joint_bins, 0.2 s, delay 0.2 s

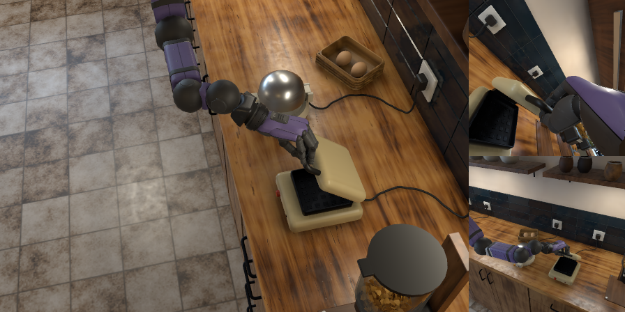R joints -2 33 73 -64 -34 -3, 615 252 216, 42 29 -86, 23 88 41, 0, tips 16 41 121, 21 52 120, 4 57 122, -13 65 120, -28 53 107. Torso joints 454. Camera 1306 3 1213, -59 7 -81, 19 98 -5

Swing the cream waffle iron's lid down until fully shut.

136 127 107 130 140 108 0 128 128 128 128 128 128 128 128 128 128 128 128 128 128 128 128
